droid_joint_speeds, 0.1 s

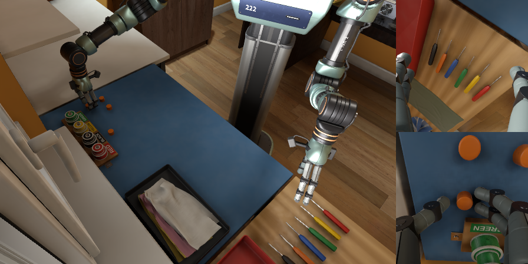R joints 6 51 61 53 -73 -95, 408 -631 20, 7 -2 -100, 31 95 0, 33, tips 0 -25 145, 12 24 147, -12 25 146. L joints 10 0 113 0 -99 0, 534 235 165, 40 0 -92, -92 0 -40, 126, tips 0 75 145, 12 -74 147, -12 -74 147. Torso joints 734. Base. Camera 1006 56 837, -61 -19 -77, -36 93 5

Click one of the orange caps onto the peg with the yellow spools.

[0.00, 0.00, 0.00, 0.00, 0.00, 0.00, 0.73, 0.000, 0.024, -0.001, 0.000, -0.028, -0.001, 0.000, -0.017, -0.001, 0.00, 0.00, 0.00, 0.00, 0.00, 0.00, 0.00, 0.000, 0.000, 0.000, 0.000, 0.000, 0.000, 0.000, 0.000, 0.000, 0.000, 0.000, 0.000, 0.00]
